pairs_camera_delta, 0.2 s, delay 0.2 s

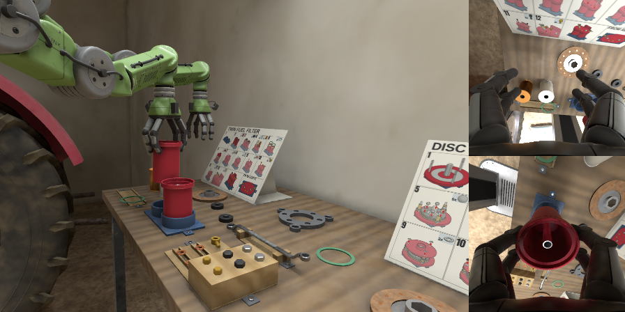R -207 -24 843, 0 99 13, 60 -10 79, 65, tips 19 -41 146, 18 40 146, -18 41 146, -18 -40 146. L -143 -83 1151, -2 99 13, 62 12 -77, 92, tips 18 54 147, 18 -54 147, -18 -53 147, -18 54 146. Base. Camera 1109, 2 -99 -14

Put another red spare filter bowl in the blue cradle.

R: position x=-2 y=+58 z=+7 rotation rx=+0.7 ry=-0.1 rz=+0.1 grip=-14 thumb thumb_x=+0 thumb_y=+29 thumb_z=-6 index index_x=+0 index_y=-46 index_z=-16 middle middle_x=+0 middle_y=-46 middle_z=-15 ring ring_x=+0 ring_y=+44 ring_z=-15 | L: position x=+1 y=+0 z=-1 rotation rx=+0.0 ry=+0.0 rz=+0.1 grip=-1 thumb thumb_x=+0 thumb_y=+1 thumb_z=+0 index index_x=+0 index_y=+0 index_z=+0 middle middle_x=+0 middle_y=-1 middle_z=+0 ring ring_x=+0 ring_y=+0 ring_z=+0
